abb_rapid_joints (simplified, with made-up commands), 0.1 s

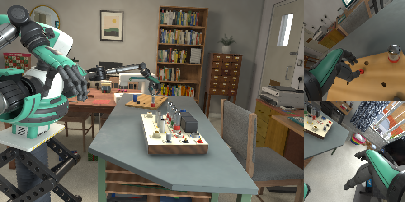R joints 137 92 -72 128 -79 103 -142, 343 -328 286, 1 0 -100, 100 0 1, 96, tips 15 -12 123, 21 106 124, 4 106 125, -13 107 122, -28 104 102. L joints 86 86 -63 50 96 -65 -24, 461 733 85, 0 -1 -100, -97 -24 1, 25, tips 15 -27 124, 23 -67 125, 6 -66 125, -10 -40 66, -21 -39 59. Torso joints 199. Base. Camera 675 -904 433, -13 96 -24, 99 15 5
T_ROB_R: MoveAbsJ [136.6,91.6,-71.8,127.9,-79.4,103.4,-142.5], v10, fine, tool0;
T_ROB_R: g_MoveTo 96.0;
T_ROB_R: Set_thumb [14.9,-12.0,123.1];
T_ROB_R: Set_index [21.1,105.6,124.2];
T_ROB_R: Set_middle [3.9,106.3,125.3];
T_ROB_R: Set_ring [-12.5,106.7,121.6];
T_ROB_R: Set_little [-28.2,104.4,102.2];
T_ROB_L: MoveAbsJ [86.3,85.6,-63.3,50.4,96.2,-65.4,-24.4], v10, fine, tool0;
T_ROB_L: g_MoveTo 24.9;
T_ROB_L: Set_thumb [15.4,-26.8,124.3];
T_ROB_L: Set_index [23.3,-66.9,125.3];
T_ROB_L: Set_middle [6.4,-66.4,125.2];
T_ROB_L: Set_ring [-10.2,-40.2,66.0];
T_ROB_L: Set_little [-21.3,-39.0,59.3];
Set_torso [198.5];
Set_base [0.0,0.0,0.0];

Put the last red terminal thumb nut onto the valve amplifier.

T_ROB_R: MoveAbsJ [136.6,91.6,-71.7,127.9,-79.3,103.4,-142.5], v10, fine, tool0;
T_ROB_L: MoveAbsJ [82.8,86.1,-64.7,49.7,100.2,-61.3,-26.0], v200, fine, tool0;
T_ROB_L: g_MoveTo 24.6;
T_ROB_L: Set_thumb [16.0,-27.4,124.4];
T_ROB_L: Set_index [23.3,-67.0,125.2];
T_ROB_L: Set_middle [6.5,-66.5,125.2];
T_ROB_L: Set_ring [-10.3,-40.2,65.8];
T_ROB_L: Set_little [-20.9,-39.0,59.3];
Set_base [0.0,-0.1,0.0];
